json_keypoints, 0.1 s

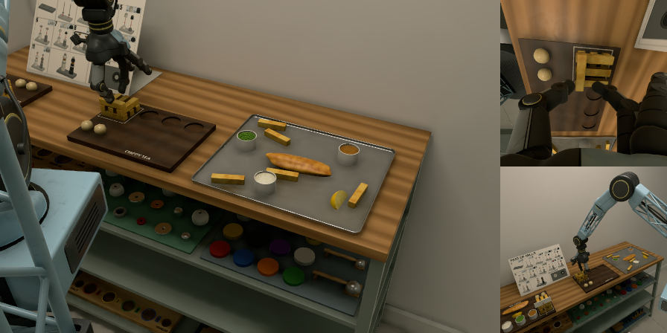R 761 80 963, 5 -2 -100, 95 -31 5, 30, tips 0 -28 176, 30 118 163, 0 26 178, -30 119 162. Camera -404 -406 1600, 80 8 -60, 10 -99 1
{"arm": {"points": [755.1, 82.1, 1082.3, 737.3, 87.7, 961.2, 785.0, 72.1, 963.9], "thumb": [0.0, -28.0, 176.2], "index": [30.3, 118.5, 162.5], "middle": [0.0, 25.6, 178.5], "ring": [-30.3, 118.6, 162.3]}}

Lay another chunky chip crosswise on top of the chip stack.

{"arm": {"points": [756.2, 25.2, 1097.2, 727.3, 29.6, 975.4, 797.6, 18.3, 979.2], "thumb": [0.0, -40.0, 176.2], "index": [30.3, 123.5, 157.5], "middle": [0.0, 37.6, 178.5], "ring": [-30.3, 122.9, 158.0]}}
